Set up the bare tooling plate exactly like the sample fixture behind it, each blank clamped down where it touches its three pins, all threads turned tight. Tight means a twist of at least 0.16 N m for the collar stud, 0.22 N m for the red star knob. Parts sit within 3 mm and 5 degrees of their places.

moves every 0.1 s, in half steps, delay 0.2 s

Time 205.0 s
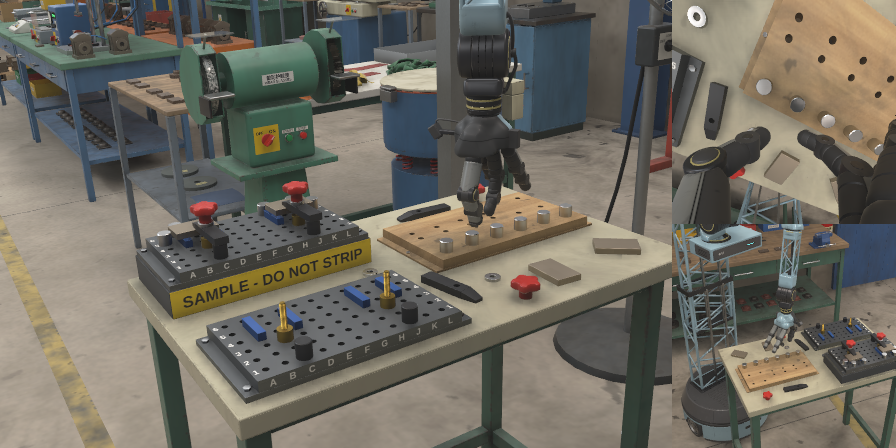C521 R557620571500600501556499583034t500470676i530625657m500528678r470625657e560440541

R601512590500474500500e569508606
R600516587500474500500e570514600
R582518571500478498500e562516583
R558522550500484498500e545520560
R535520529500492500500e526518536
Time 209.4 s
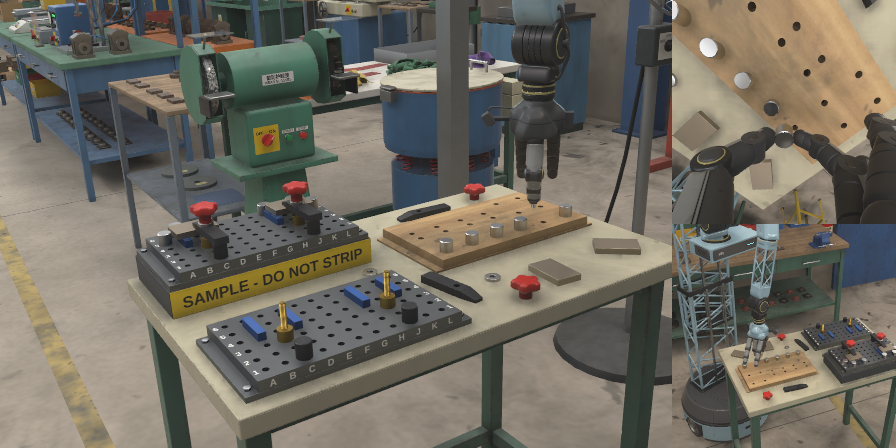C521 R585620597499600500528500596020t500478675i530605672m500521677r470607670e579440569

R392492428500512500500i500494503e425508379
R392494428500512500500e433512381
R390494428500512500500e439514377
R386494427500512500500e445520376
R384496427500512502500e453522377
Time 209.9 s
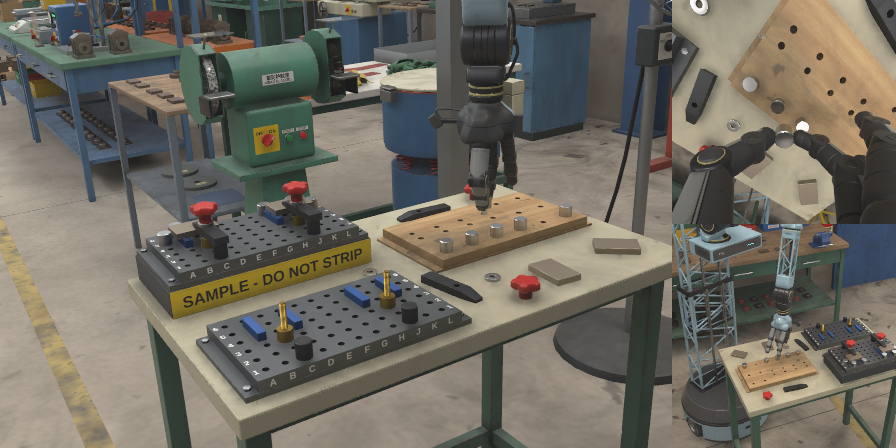C521 R557616579500600500538500592020t500478675i530596676m500521677r470606672e559440539

R385498425500510502500
R387500425500512500500
R387500425500512500500
R387500425502512500500e479538395
R385500425502512502500e482544401
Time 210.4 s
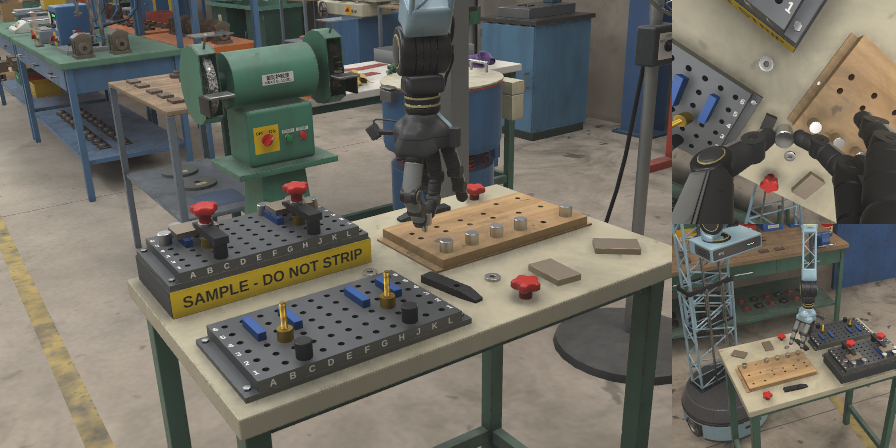C521 R528615559501600500549500587020t500478675i530595676m500521677r470606672e547446507

R385502423500512502500e487546410
R387504425500512502500e490550422
R386504427500512502500e493552431
R387506425500512502500
R387506425500512502500
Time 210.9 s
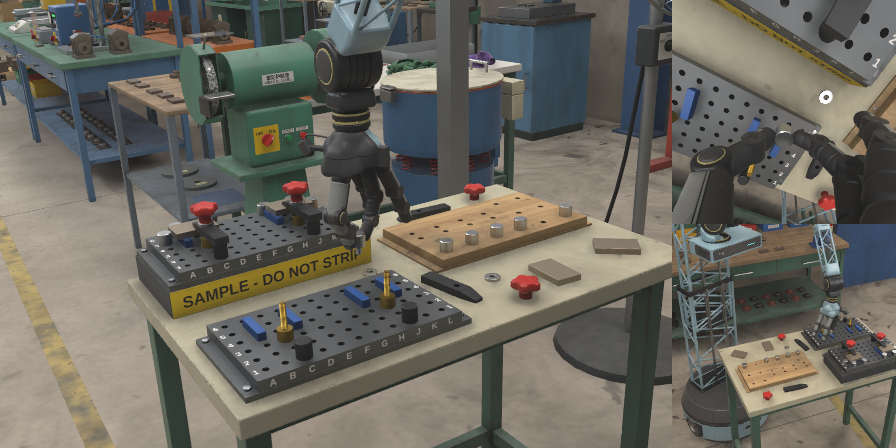C521 R498616540501600500558500581020t500478675i530595676m500521677r470606672e543458482

R387508425500512502500
R388512427500512502500e494574469
R392522430500510502500e495586477
R403532435500510502500
R429538453
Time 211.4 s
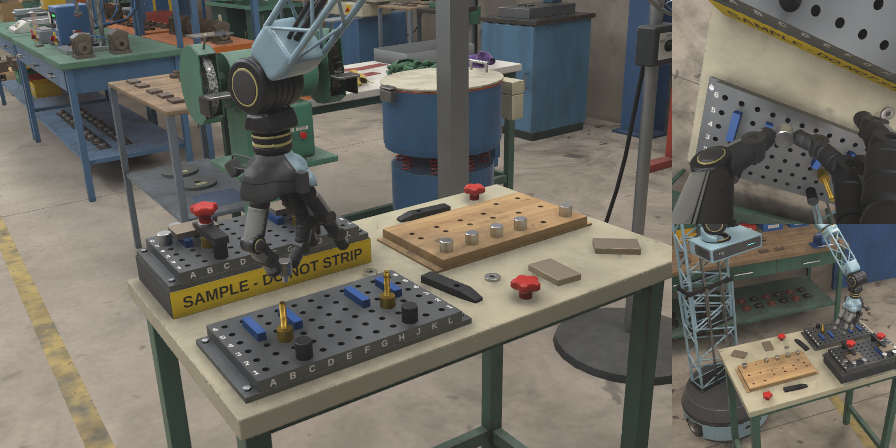C521 R468619520501600500567499574020t500478675i530595676m500521677r470606672e542475469

R457532474499504504500
R479518491
R490506497
hold
hold
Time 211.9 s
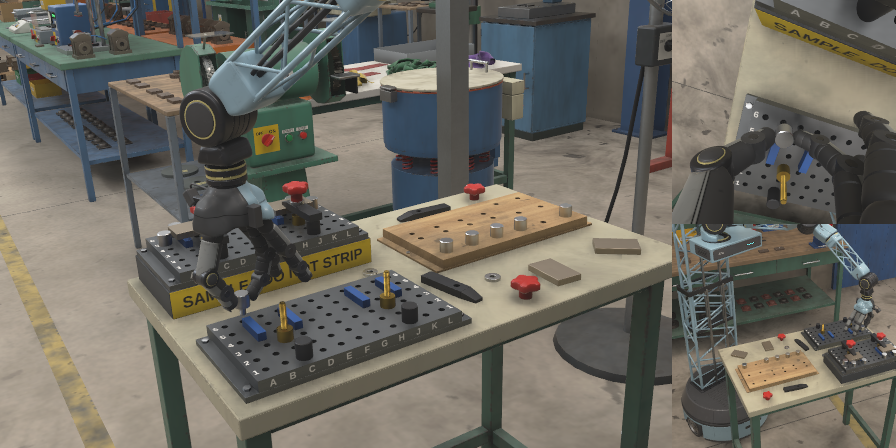C521 R455626511500600501570499571020t500478675i530595676m500521677r470606672e541492470

R502500502
hold
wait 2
R502498502
hold
hold
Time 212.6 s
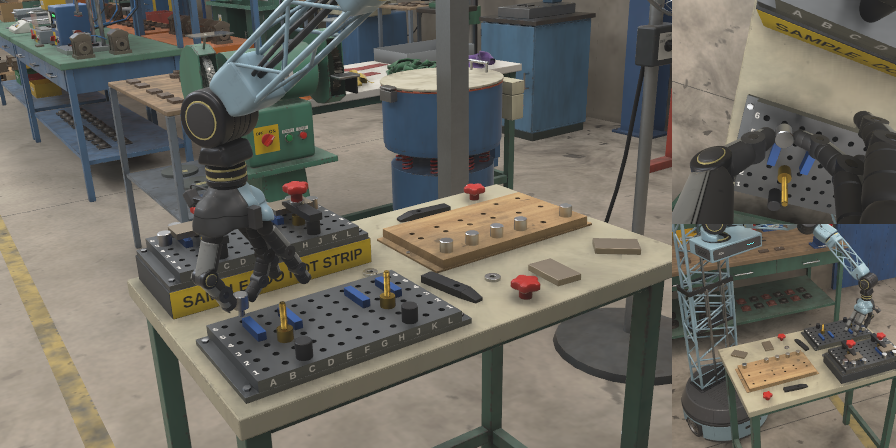C521 R454626511500600500570500571020t500478675i530595676m500521677r470606672e541492470

hold
R498506500500500498500
R498514500501500496500
R500518502
R500518502
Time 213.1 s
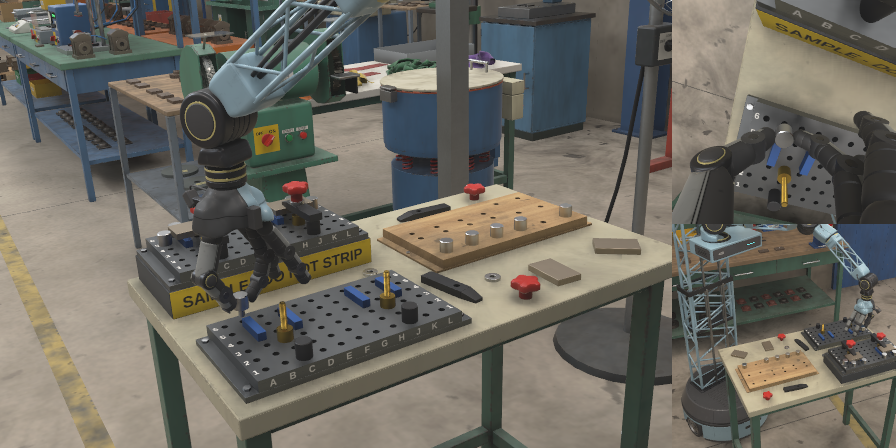C521 R454627511501600501570499571020t500478675i530595676m500521677r470606672e541493470

R500520500
R500522500
R502516500
hold
hold
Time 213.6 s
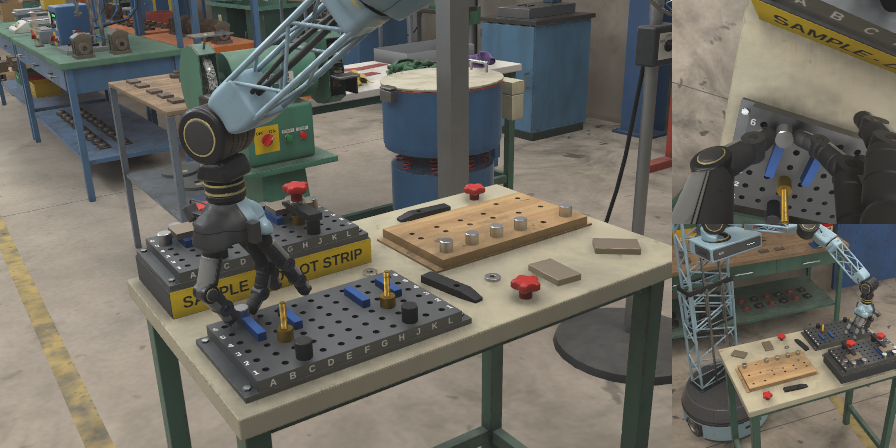C521 R454633511502600501570498571020t500478675i530595676m500521677r470606672e541499473

R500500500t500504499m500493498
Rt500501500m500499500
Rt500499500m500501500
hold
Rt500499500m500501500
Rt500499500
Rt500496500m500503500
Rt500495500m500504500
Rt500496500i500502499m500503500r500501499
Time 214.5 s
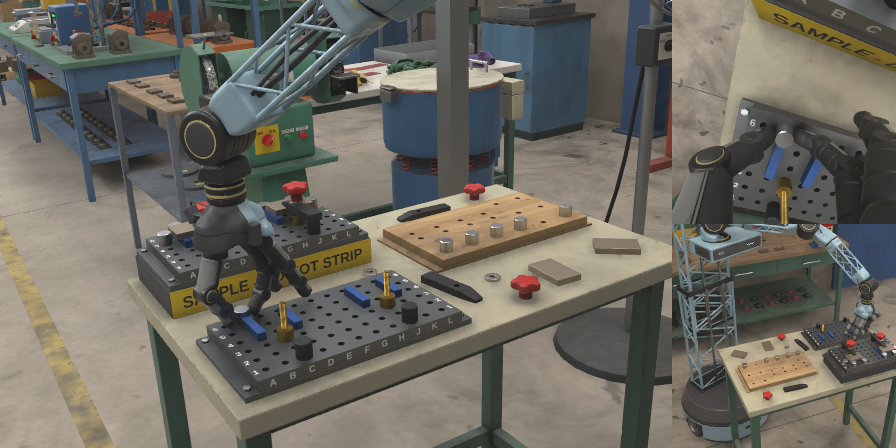C521 R454633511501600501570498571024t500476675i530595676m500523678r470606672e541499473

Ri500515492r500510493
R500488500t500498500i500517491m500501500r500514489
R500468500i500516490r500515489
R511454507i500514490r500511491
R532452520i500512491e501442480
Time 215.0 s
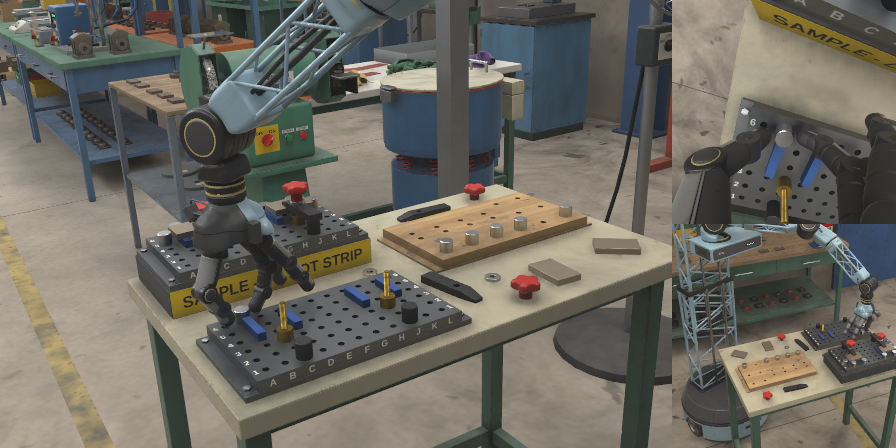C521 R454631511501600501570499571032t500471676i530609669m500527678r470615665e541498473

R559458540500498500500i500511492
R585468557500494500500r500503497
R606478570e503420506
R613488575500494498500i500502498r500504496e504430517
R615494575500494498500r500504496e502440529
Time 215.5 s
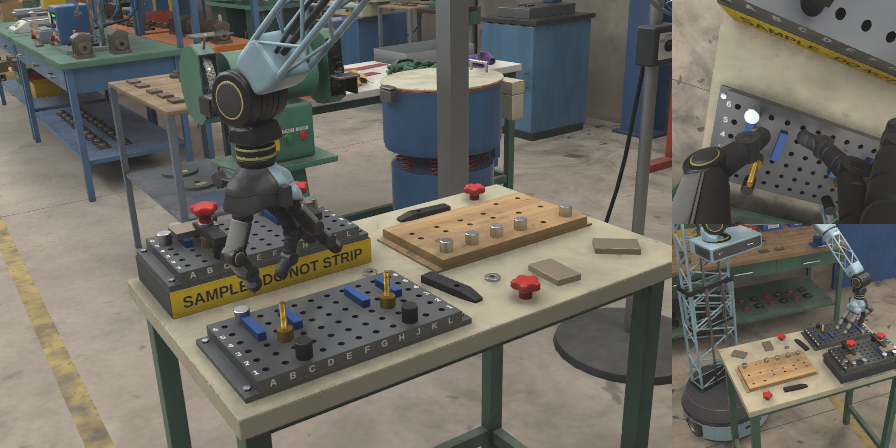C521 R468621520500600500568500573033t500470676i530623659m500527678r470622660e541481469

R615494575500494498500
R615496577500496498500r500503497
R613496575500496498500i500503497
R614498573500494498500e506456565
R615498575500494498500e507462569
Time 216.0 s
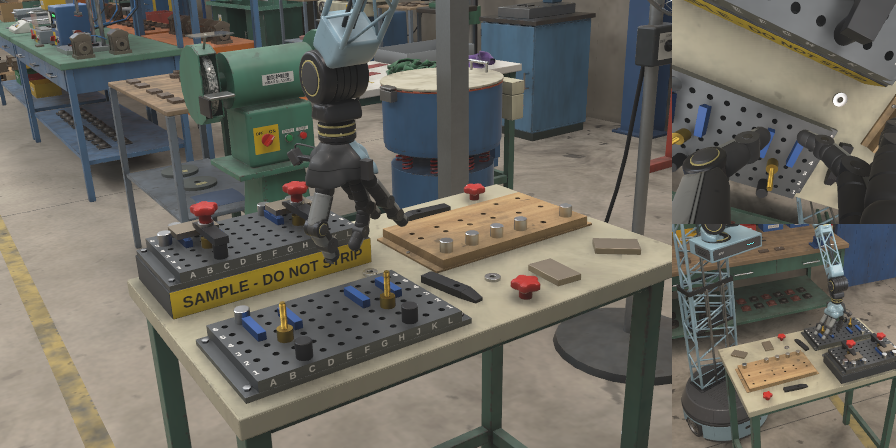C521 R495619538500600500565500576033t500470676i530623659m500527678r470621660e542463479

R615498575500496498500r500503497
R615498575500496498500
R615500575500494498500
R615502575500494500500r500503497e523472604
R613502575500496500500e527476604
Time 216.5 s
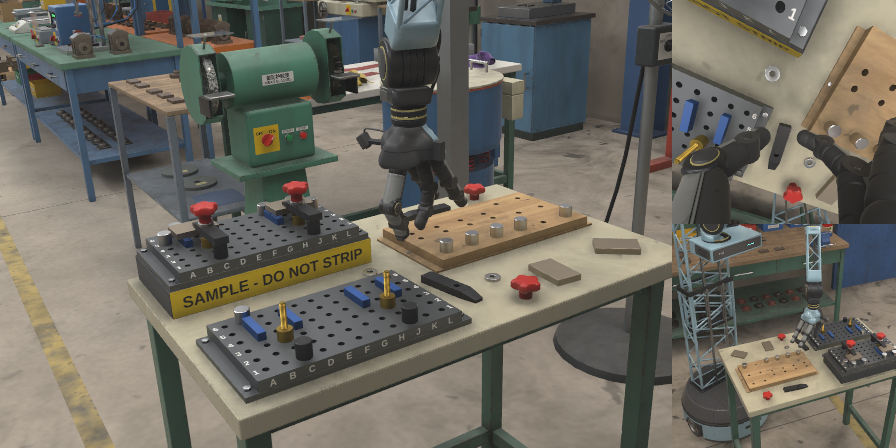C521 R527619559500600500561499580033t500470676i530622659m500527678r470620661e545452500

R616502573500496498500r500503497
R616502573500494498500r500503497
R615504575500494500500r500506494e547486619
R615506575498496500500
R616506573498496500500
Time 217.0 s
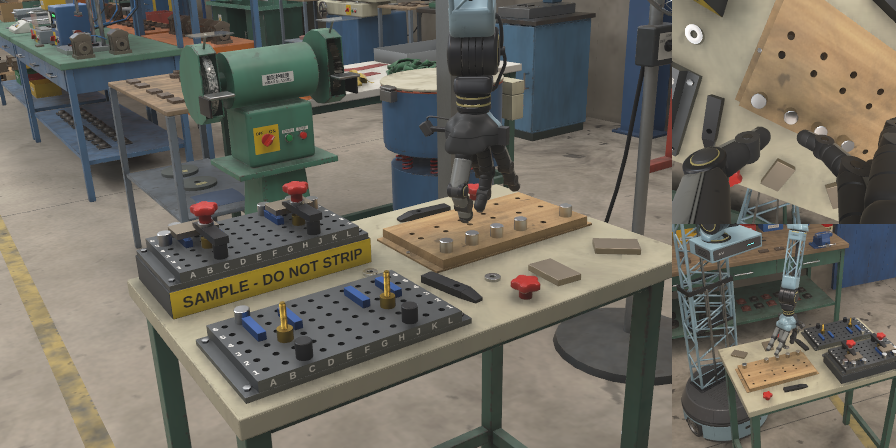C521 R557620578500600501556499583033t500470676i530622659m500527678r470617663e553445529

R614506573500494500500e559500604
R616506573e559506594
R614510573500496500500
R610514570500494500500
R595518561
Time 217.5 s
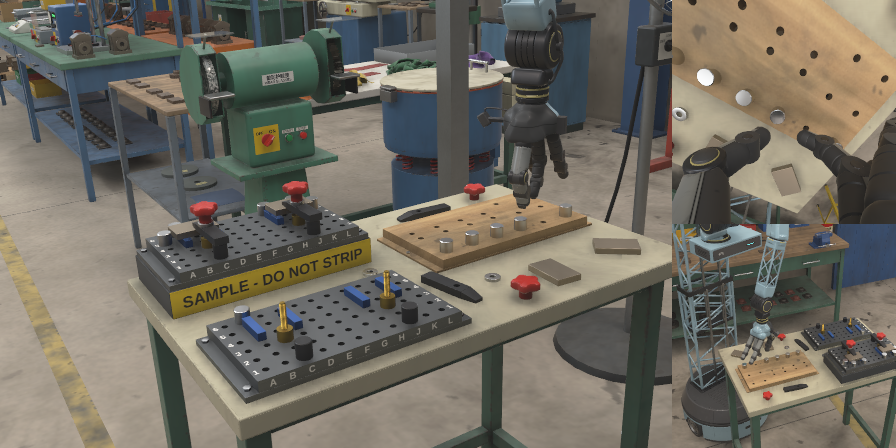C521 R587622598500600500553500585033t500470676i530622659m500527678r470619662e568444558

R571520543500498500500e532526548
R541516525e515522526
R517508512500498498500e505512511
R507504505e501504504
hold
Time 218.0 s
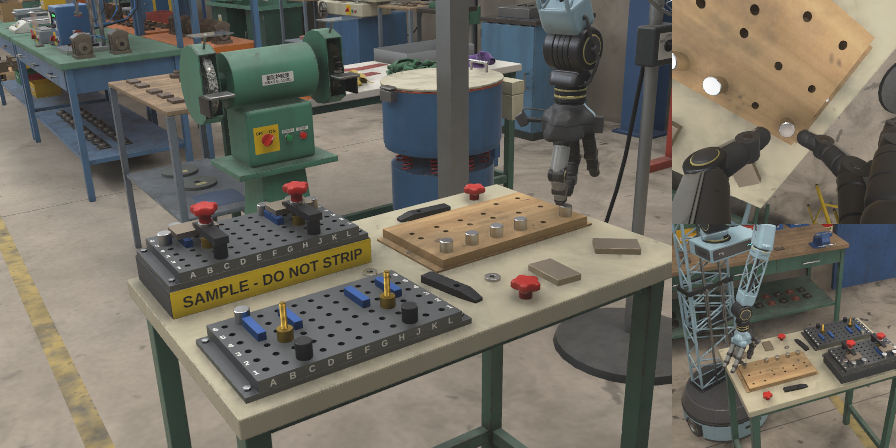C521 R605626610499600500550501587033t500470676i530622659m500527678r470619662e579450574

hold
hold
R500498500
hold
hold
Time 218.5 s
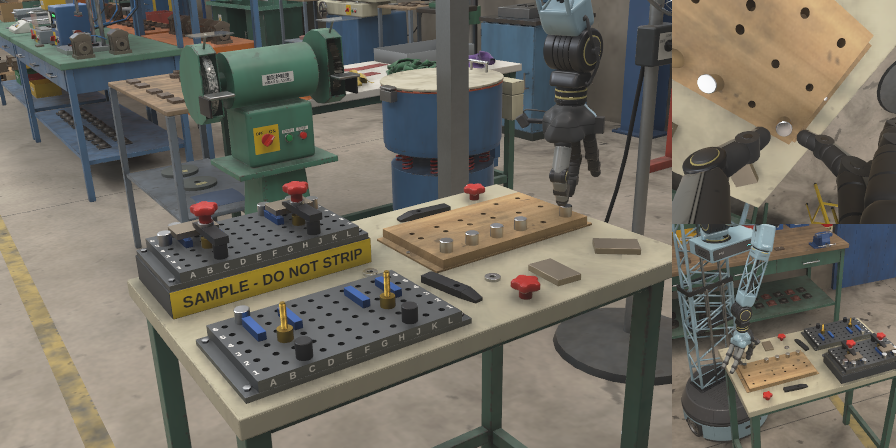C521 R606626610500600500550500587033t500470676i530622659m500527678r470619662e579450575

R500500498
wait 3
R500518500
R500534500
R500538500
R498528500
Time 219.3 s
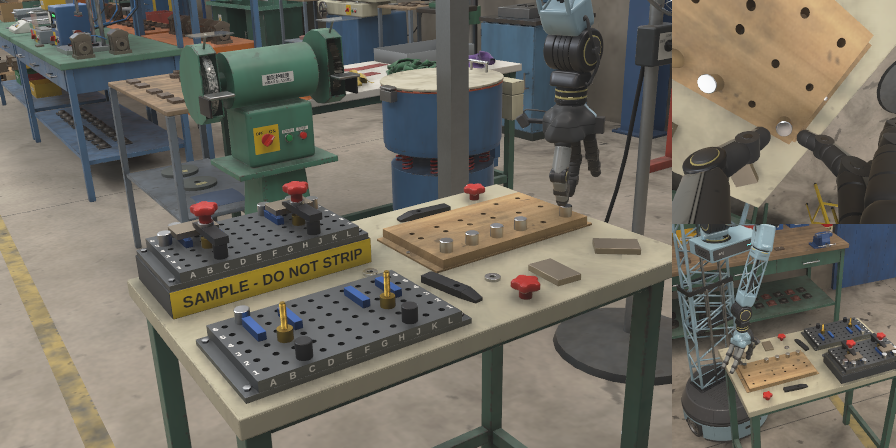C521 R606627610500600500550500587033t500470676i530622659m500527678r470619662e580451575

R500516498
hold
hold
hold
Rt500503500i500502498m500497500
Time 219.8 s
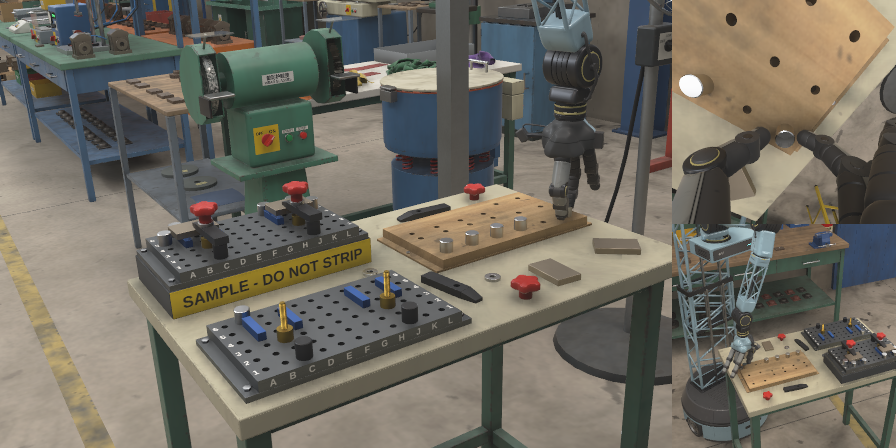C521 R606634610500600500549500587033t500470676i530622659m500527678r470619662e580457578

Rt500504500m500496500
Rm500496500
Rt500504500i500503497m500496500
Rt500504500m500496500
Rt500501500i500503497m500498500
Rt500503499i500501499m500493498r500503497
Rt500507497i500497502m500488495r500499500
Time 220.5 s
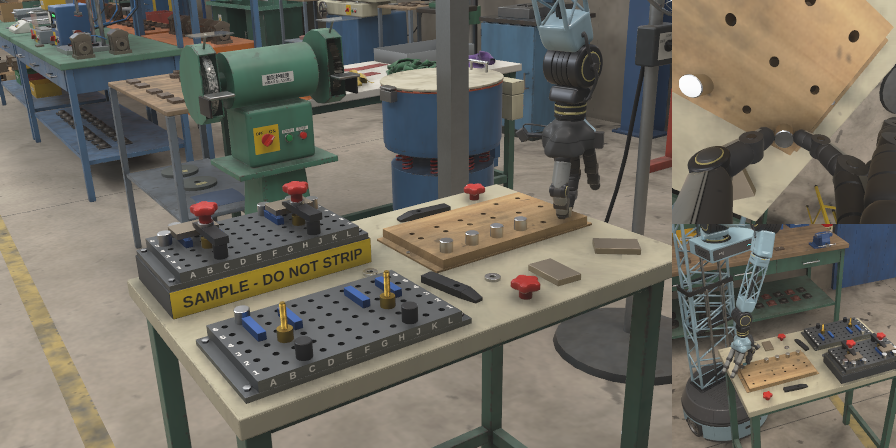C521 R606633610500600500550500587023t500476676i530621660m500522678r470619662e580457578

Rt500509497i500494505m500486495r500496503
Rt500510497i500493505m500486495r500495504
R500492500i500495504r500496503
R500478500i500496503r500498502
R500466500i500494504r500498501e496474485
R500464500i500497502m500486495r500498501
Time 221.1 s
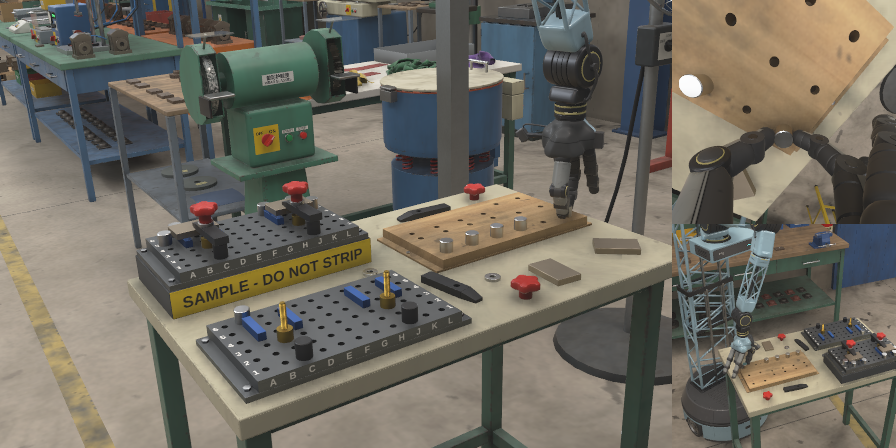C521 R606633610500600500550500587019t500477675i530613667m500520677r470611668e580456578

R487464490
R465464477i500498501
R435462459
R411460442500500500500e453460423
R396464432i500497502e445464408
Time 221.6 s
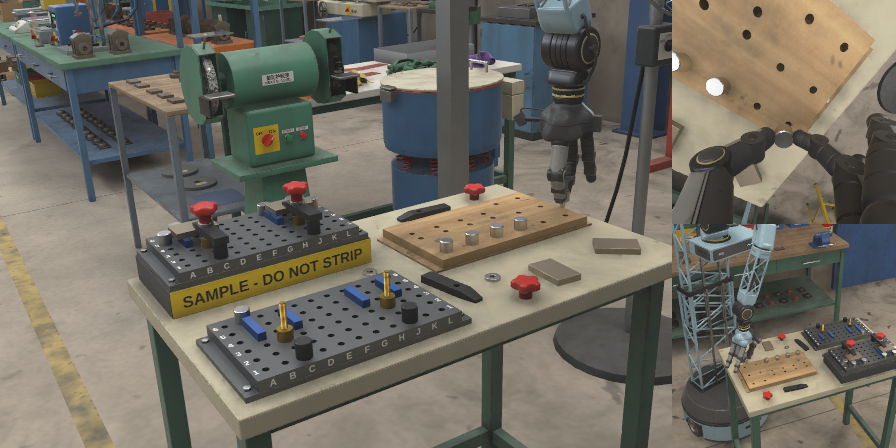C521 R603624608500600500550500587019t500477675i530608670m500520677r470604673e578448572

R391474426e444474404
R389484425e442486402
R386490427e442494398
R384494427i500501499e445502394
R387496425e449508393
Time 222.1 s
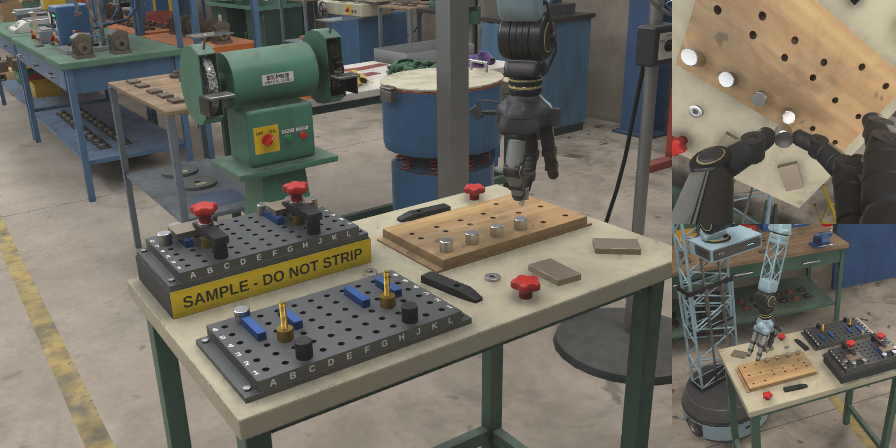C521 R577616591500600500550500587019t500477675i530604673m500520677r470603673e565440550

R387496425e453512391
R387496425i500498501e458516388
R387498425e462520386
R386500427e467526393
R387502425i500497501e473530398
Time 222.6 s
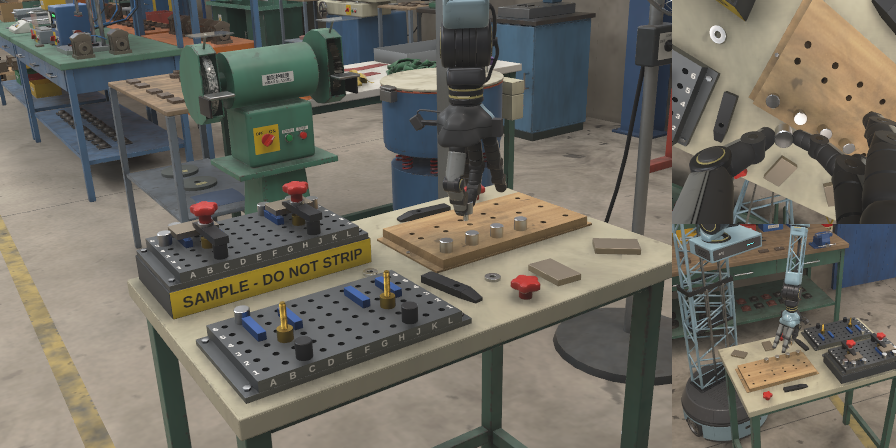C521 R547615571500600500550500587019t500477675i530604672m500520677r470603673e552442521

R388504427e478534402
R389504425e484536407
R387504425i500496502e487540416
R386504427e490540422
R388506427e491546428
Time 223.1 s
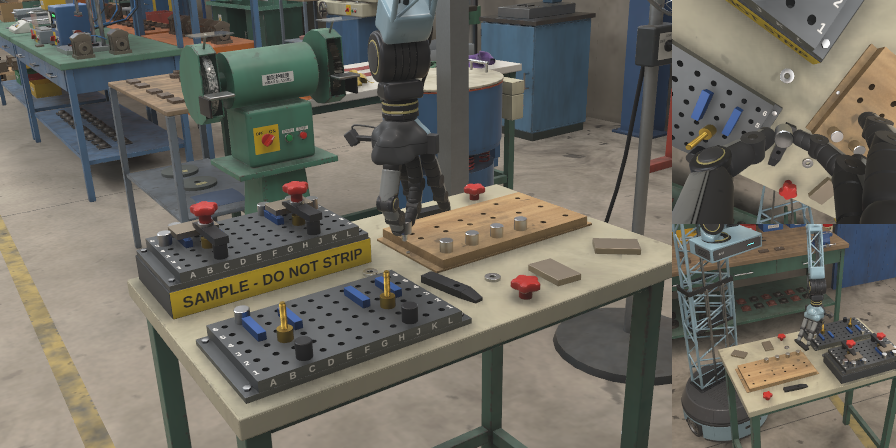C521 R518616552501600500550500587019t500477675i530600674m500520677r470603673e545451494

R388510427e492554436
R389518425e492560449
R390524428e491572457
R394530430e494574465
R411530440499498504500e493572479
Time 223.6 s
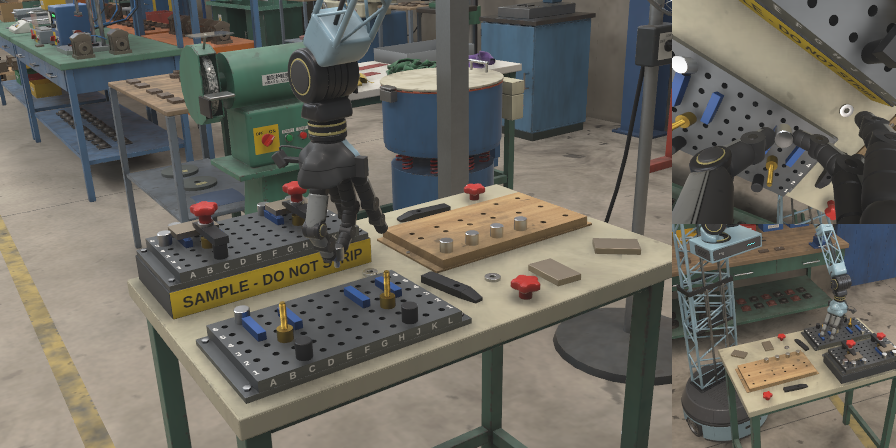C521 R492618535501600500550499587019t500477675i530596676m500520677r470603673e542465476

R435526457
R461518477
R481510490
R492502497
hold
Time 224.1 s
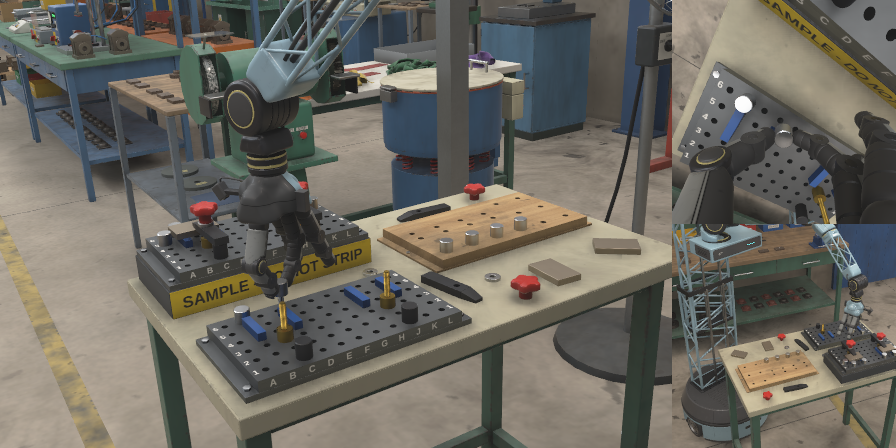C521 R468625519501600501549499587019t500477675i530596676m500520677r470603673e541482470

hold
hold
hold
R502500502
hold
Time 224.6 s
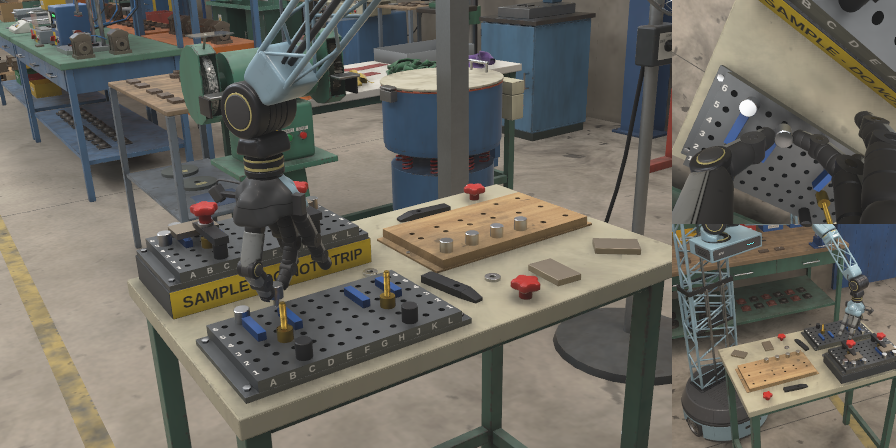C521 R467626519500600500549500587019t500477675i530596676m500520677r470603673e541482470

hold
hold
R500506500500500498500
R500514500502500496500
R500518500502500496500
R498518500
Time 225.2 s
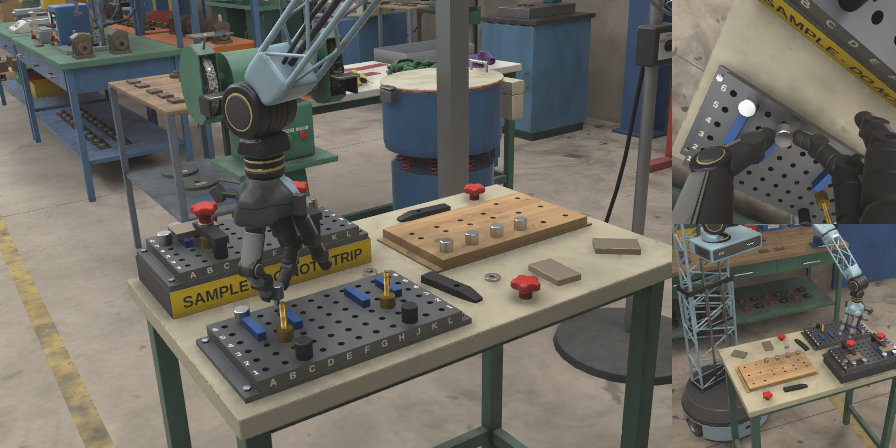C521 R467626519500600500549500587019t500477675i530596676m500520677r470603673e541483471

R500520500
R502522500
R502514500
R500504500
hold
